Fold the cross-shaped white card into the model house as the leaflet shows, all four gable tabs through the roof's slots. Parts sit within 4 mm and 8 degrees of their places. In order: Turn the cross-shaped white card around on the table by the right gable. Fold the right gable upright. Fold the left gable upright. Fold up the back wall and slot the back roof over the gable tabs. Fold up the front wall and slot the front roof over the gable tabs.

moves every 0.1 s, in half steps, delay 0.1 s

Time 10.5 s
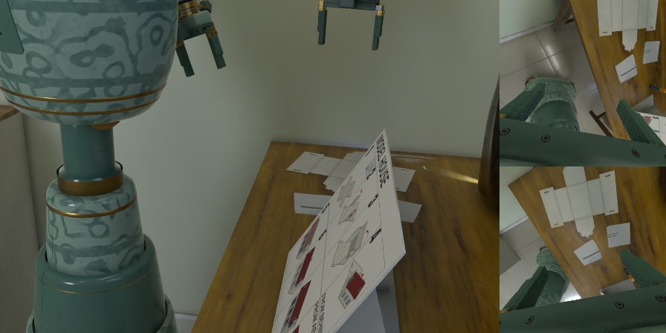C522 R554557576500600500592500460110e544475509 L480573590536592488564465432110e396544612

L576442425506510490500e605434535
L562452432511508494500e600424531
L549462444514506496500e594414526
R498500499 L537472458518504497500e584410520
L527480475521502497500e575404515
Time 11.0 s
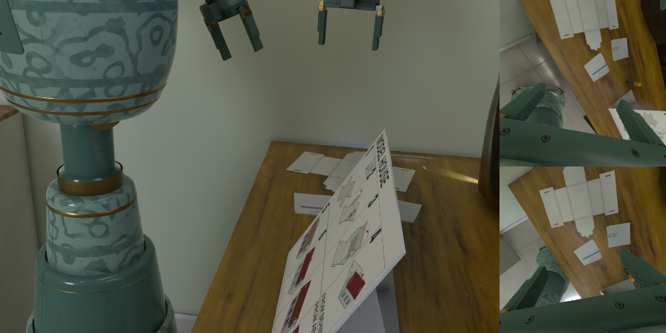C522 R554557575500600500592500460110e544475509 L499560572541591495557470424110e423522619

L521488491523500498500e564404508
L518492507525498498500e557406502
L514492520525496498500e547410498
L512494532524494497500e536416495
L510492538524492497500e529424491
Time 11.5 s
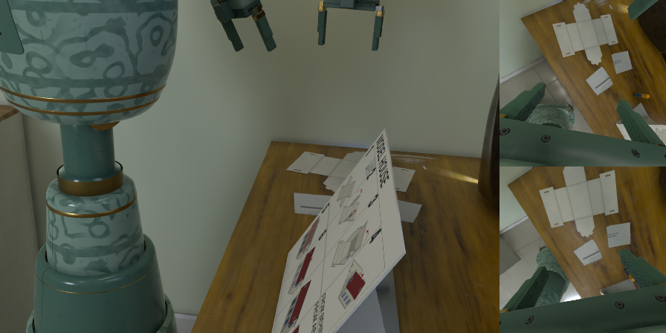C522 R554557575500600500592500460110e544475509 L504557573543589517559487420110e437497620

L508490539521492497500e525430490
L508490539518492497500e518440492
L507490535515494497500e514454491
L505490525510496498500e509470489
L501494514507496498500e505480494
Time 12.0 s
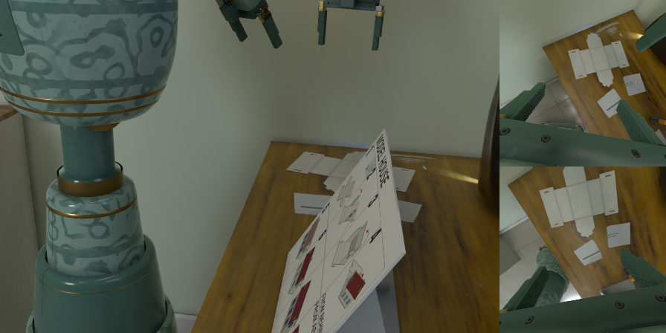C522 R554557575500600500592500460110e544476509 L507555583544583535564499423110e442483617

L499496507
hold
hold
L500500500
hold
R498502499 L498502499
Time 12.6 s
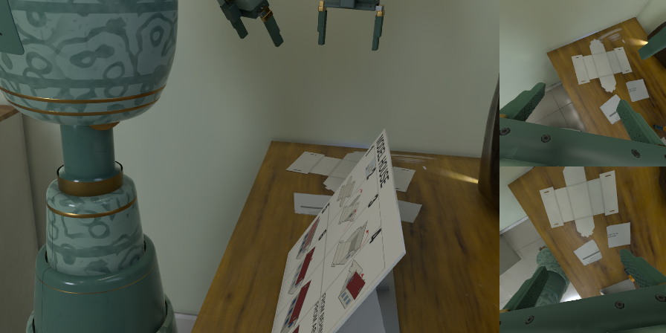C522 R554557575500600500592500460110e544476509 L507555584544582537565500424110e442482617

R500508500e502510501 L498508499e499514502
R500518500e503522500 L500518500e499528504
R500528500e504532498 L500528500e500538506
R500536500e506542500 L500536500e502546507
R500542500e506546500 L500542500e502552507
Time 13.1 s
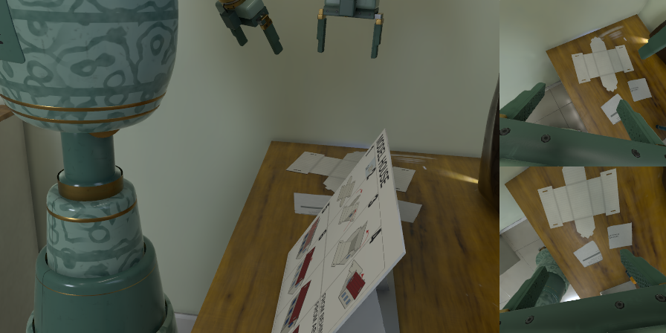C522 R554564576500600500592500460110e545482509 L507561584544582537565500424110e442490618

R498550499e507552501 L498550499e502558507
R498550499e507552501 L498550499e503558505
R498548499e507548501 L498548499e503554505
R498540499e507542501 L500540500e503544505
R500536500e507538501 L500534500e503540505
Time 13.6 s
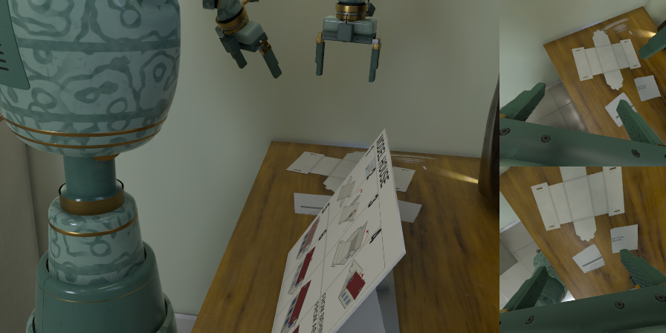C522 R554577575500600500592500460110e547496509 L507574584544582537565500424110e443505619

R500534500e507538501 L500532500e505538507
R498542499e507544501 L498542499499500502500e506546505
R500538500e507542501 L500538500e506544505
R500534500e507538501 L500534500e506540505
R500534500500500500500e507538501 L498536499e506540505
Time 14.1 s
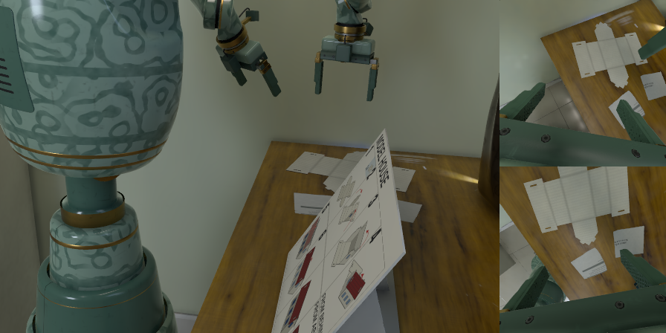C522 R554588576500600500592500460110e549506508 L507585585543582537565500424110e444517621

R498536499e507538501 L498538499e506542505
R498534499e507536501 L498534499e508538507
R498536499e510540501 L500536500e508542507
R498540499e510544501 L500540500e508546507
R500540500e510544501 L498540499e508544507
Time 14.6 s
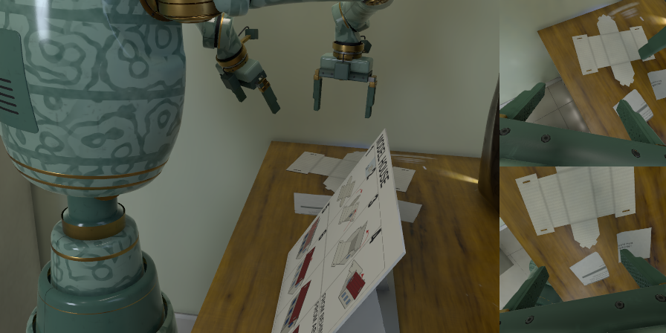C522 R554598575500600500592500460110e551517508 L507595585543582537565500424110e446528623

R500536500e510540501 L498536499e509540505
R498536499e510540501 L498536499e510540506
R500536500e510542501 L500536500e510542506
R500538500e510542501 L500538500e510542506
R498536499e510540501 L500536500e510540506
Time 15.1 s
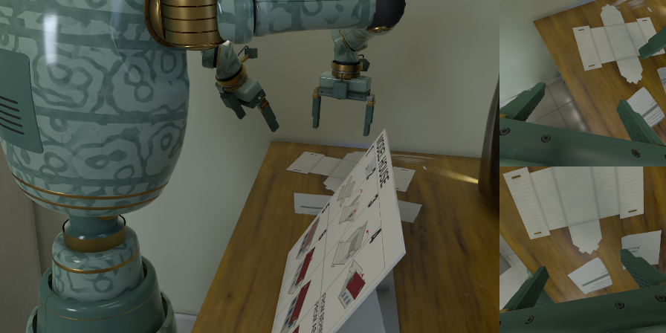C522 R554609576500600500592500460110e554528508 L507606584543582537565500424110e449540624

R498536499e511542499 L498536499e510540506
R498534499e511542499 L498534499e512538508
R500536500e513544501 L500536500e512540508
R498536499e513544501 L500536500e513540506
R498530499e513542498 L498532499e515534507
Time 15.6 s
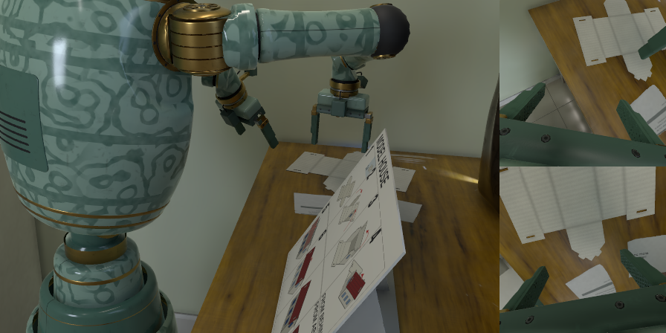C522 R554619576500600500592500460110e557540507 L507616584543582537565500424110e452551626

R498520499e513536498 L498522499501500498500e513526506
R500510500e507524498 L500510500e510514504
Le504502501
hold
hold
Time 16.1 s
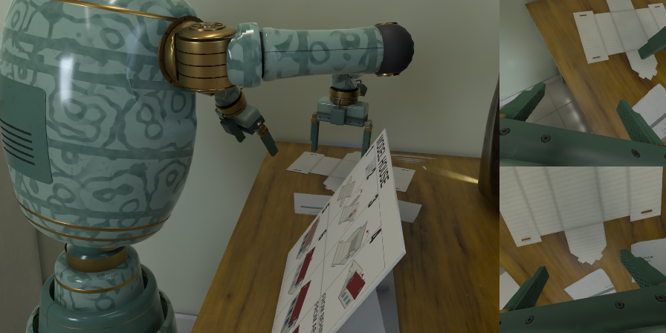C522 R554621576500600500592500461110e559545507 L507619584544582537565500424110e454554627

R498502499
hold
R498502499 L498500499500500500488
R500508497 L500502497
R501516496500500500493 L501506496500500500461
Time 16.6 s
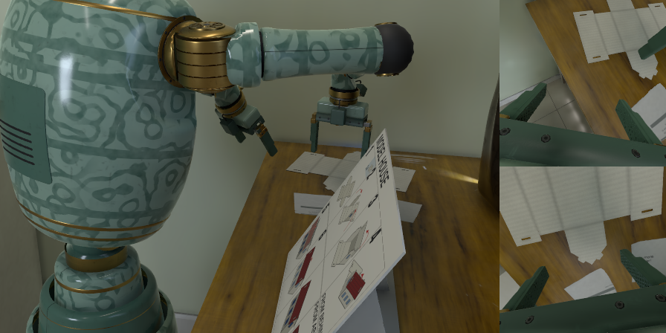C522 R554622575500600500592500461110e559546507 L507619584544582537565500424098e454554627

R504528493 L504510493
R505540491501502498495 L504510490500502500468
R505544488 L504512490
R505540488 L505512491500500500487
R504530493 L504508493
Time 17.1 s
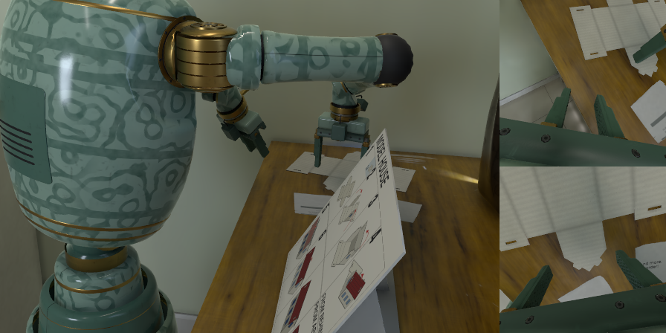C522 R556633573500600500592500460098e559551506 L508622582544582537564500424026e456557625

R501518496 L502504494
R500508497 L500502497
hold
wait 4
R497498500
hold
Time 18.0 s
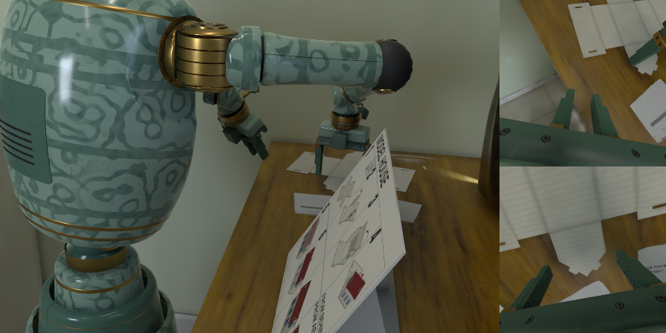C522 R556635572500600500592500460098e559552505 L508623581544582537564500424026e456557624

hold
hold
R500508500
R500522503497498500500
R500528503
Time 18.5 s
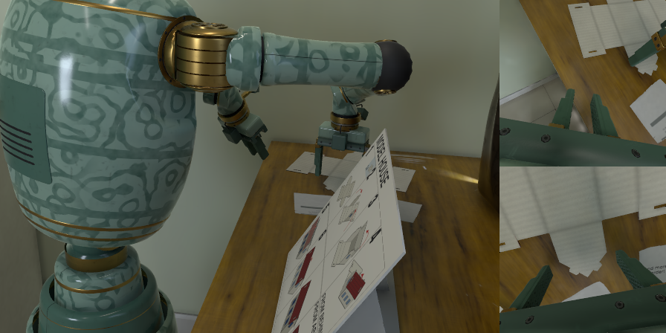C522 R556637573500600500592500460098e559554507 L508623581544582537564500424026e456557624

R500526500
R500518500
R500510500
R500506500
R500506500500500500478
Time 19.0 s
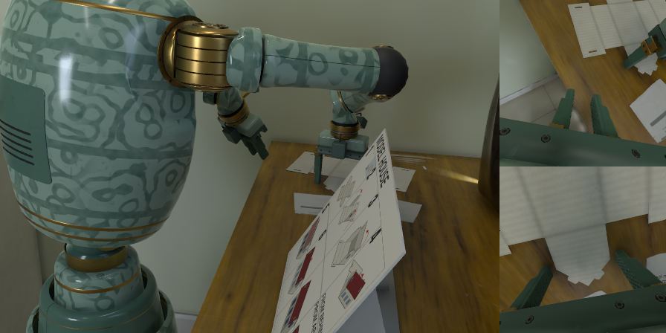C522 R556641573500600499592500461098e559556508 L508623581544582537564500424026e456557624

R498504499
hold
R498502499
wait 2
R498500499 L500500500
R498496499 L501500498
R498496499500496500500
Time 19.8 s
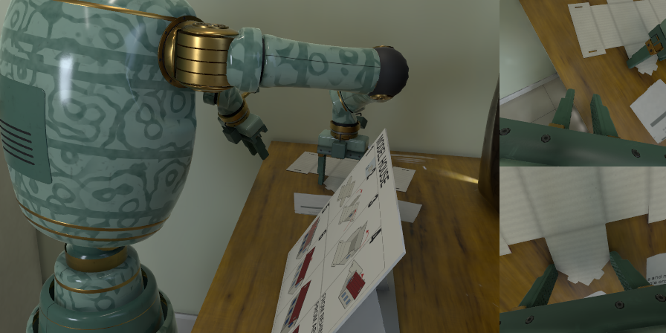C522 R556641573500600499592500461080e559556508 L509623581544582537564500424026e456557624

R498496499500488500500 L498500499
R497498500500478500500 L500502500501500498500
R494498500501472498500 L503504500
R494498500501468498500 L505508497501500498500
R494500500500466500500 L504508495501500498500
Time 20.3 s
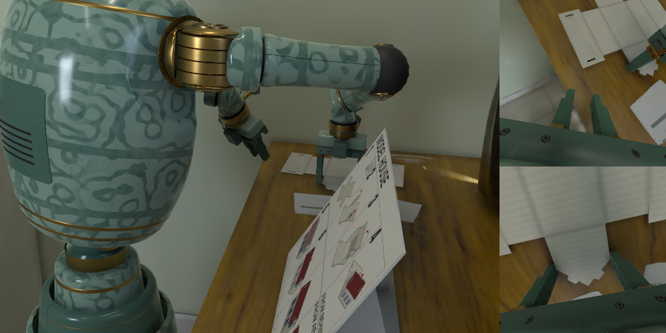C522 R555641573500600500598499481080e559555508 L509624581544581538565500424026e457558623

R494500500500466500500 L505510494503500497500
R494498500500466500500 L507512495503500497500
R494498500500464500500 L510512495503500497500
R493498502500464500500 L510514495503500497500
R494500500500466500500 L510516495504500495500
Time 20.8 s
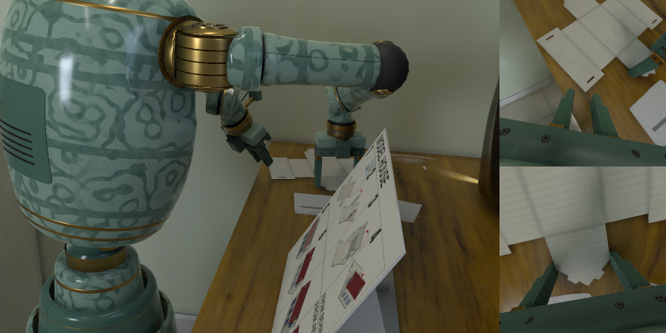C522 R554641573500600500599500515080e559554509 L512628580546579540565500424026e458561620

R494500500500466500500 L509516492504502495500
R494498500500464500500 L511516494504502495500
R494498500498464499500 L510516495501500496500
R494498500500466497500 L508514497501500496500
R494498500501466498500 L508510497503500497500
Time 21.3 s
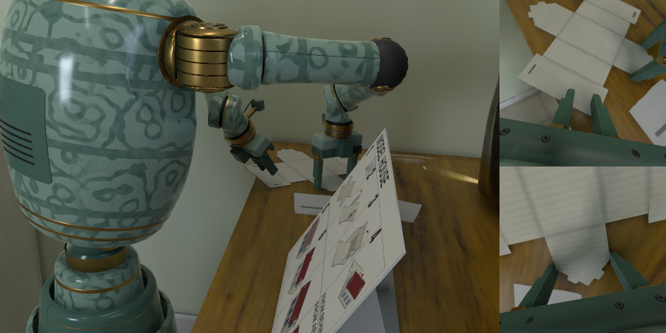C522 R552641573501600499588499547080e558552510 L515632579550576542564500423026e459565617

R494498500500466500500 L507510495503500497500
R494500500500466500500 L505508497e497522495
R493500502500466500500 L503506497501500498500e491526498
R494498500500470500500 L503506497501500498500e491522498
R497498500500478500500 L503504497e497514497
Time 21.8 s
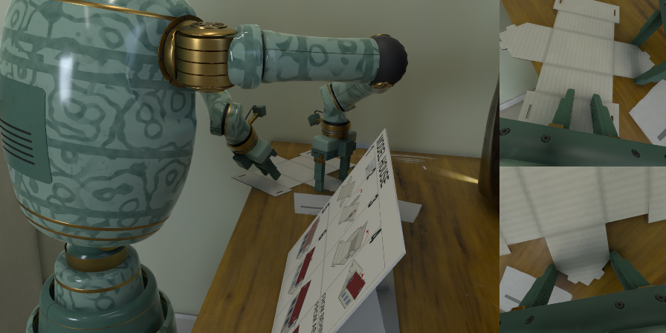C522 R551641574501600500569499572080e558551511 L516635578551575543564500424026e459570616

R497500500500484500500
L500500500
hold
hold
hold
L500500500
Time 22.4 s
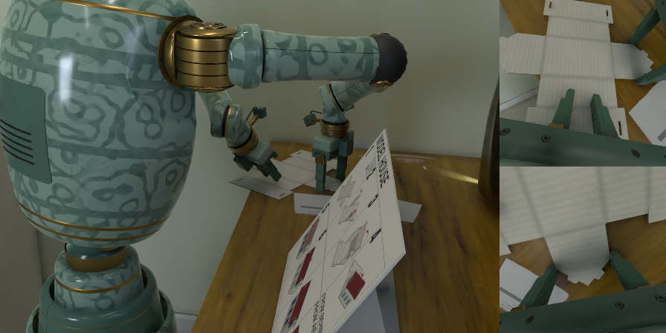C522 R551641574501600500564500577080e558551511 L517635578551575543564500423026e458571616

L500506503
L502512504
L502512504
L500510500
L498508499
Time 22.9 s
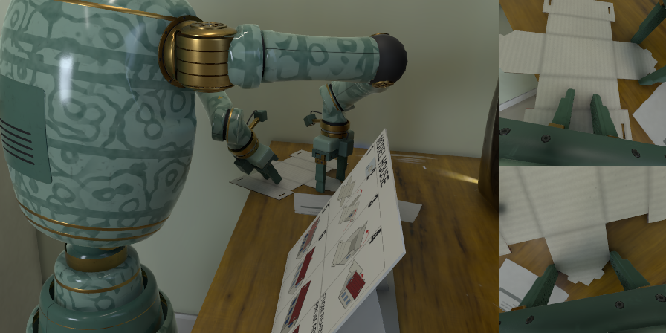C522 R551641574501600500564500577080e558551511 L517638579551574543564500424026e458572615

L498508499
hold
L498506499
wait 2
R497496500
R496492502500500503500 L498504499
R495484503
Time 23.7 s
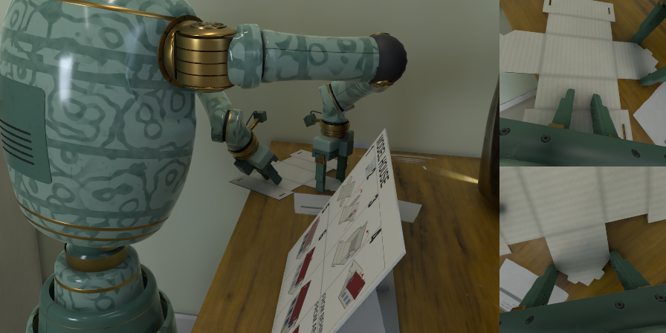C522 R551640574501600500564499577080e558551511 L517638579551574543564500424026e458573615

R493476505
R489472506
R486470509 L498504499500502500500
R483472514
R478474516
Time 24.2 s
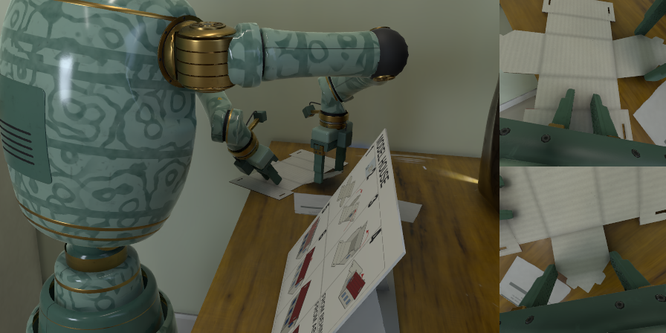C522 R549634576500600500564500577081e558547512 L517638579552574543564500423026e458573615

R474478520
R470482522
R468490525
R465496528 L500506500
R465504528
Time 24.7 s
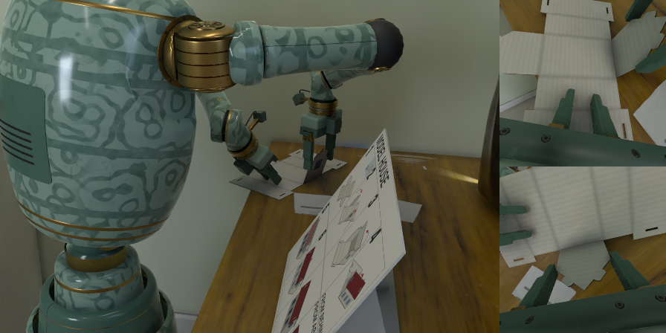C522 R542629581500600500564500577081e556545518 L517638579552574543564500423026e458573615

R468510525
R473516522
R476520519 L500504500
R478524516
R483526514
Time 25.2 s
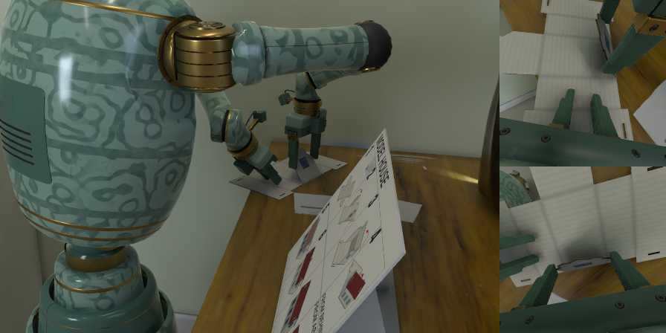C522 R534633588500600500564500577081e553549525 L517638579552574543564500423026e458573615

R486524509
R489522506
R492520503
R496518502
R497510500
